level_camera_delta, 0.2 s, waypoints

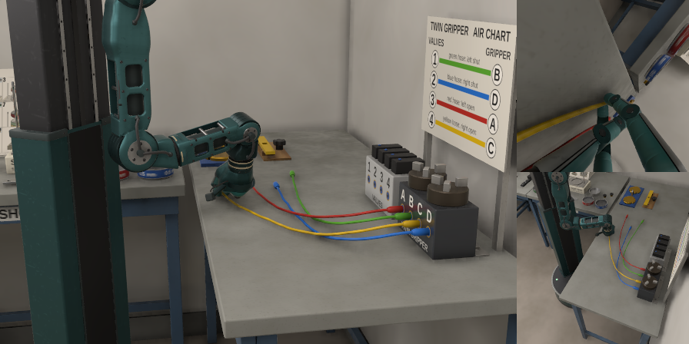R -93 515 1651, -31 60 74, -23 -80 55, 21, tips 0 35 135, 10 5 159, -9 5 158. Base. Camera 526, 0 27 96, 100 1 0

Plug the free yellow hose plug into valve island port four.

R499497499499504500485t500500500i487492494m512493494
